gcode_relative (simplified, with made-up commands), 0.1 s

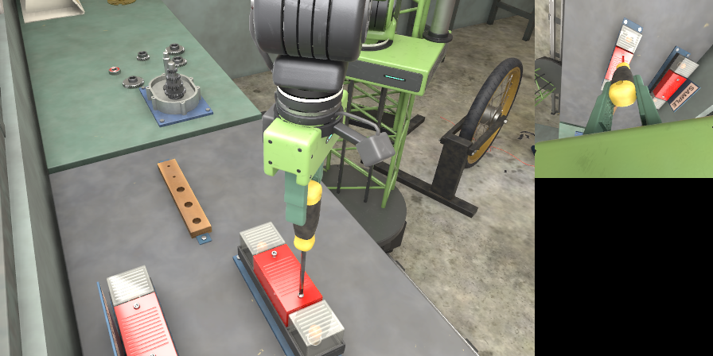R 1034 230 1183, 0 1 -100, 100 3 0, 30. Base. Camera 1406 380 1566, -68 -36 -64, -47 88 0

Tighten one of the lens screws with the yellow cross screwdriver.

G91 G1 X0.5 Y0.0 Z-0.1 A0.0 B0.0 C8.0 S21.2
